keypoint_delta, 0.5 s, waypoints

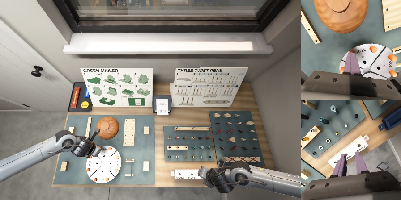R 280 833 -95, 0 100 0, 89 0 -46, 27. L -307 865 30, 0 100 0, 87 0 -50, 0. Base. Head 0 69. Camera 1813, 0 93 36, 100 0 0

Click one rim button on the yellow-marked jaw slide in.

R501500500 L500499499500500500500499500 B500500500
